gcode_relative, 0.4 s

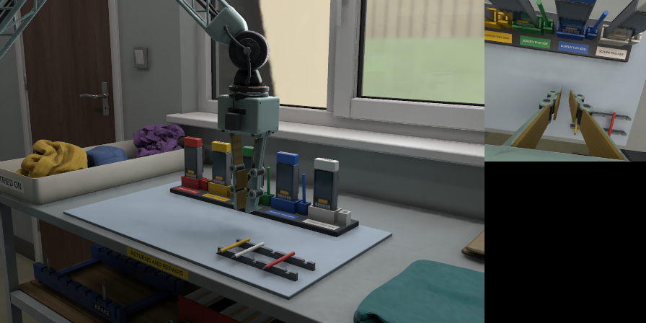R 462 -667 90, -2 1 -100, 0 -100 -1, 22. Base. Camera -415 -1410 439, 74 64 -22, 65 -76 0

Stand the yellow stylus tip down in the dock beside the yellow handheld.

G91 G1 X-64.8 Y-38.4 Z-8.6 A0.2 B28.5 C0.1 S22.5
